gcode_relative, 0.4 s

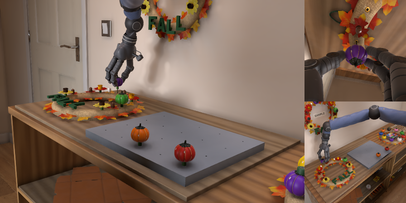R 1022 30 113, 6 35 -94, -99 10 -3, 42, tips 0 -33 177, 15 32 178, -15 31 178. Camera -162 -802 372, 85 47 -24, 49 -87 3

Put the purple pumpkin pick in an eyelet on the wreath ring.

G91 G1 X0.0 Y-0.6 Z-7.6 A0.0 B0.0 C0.0 S26.2
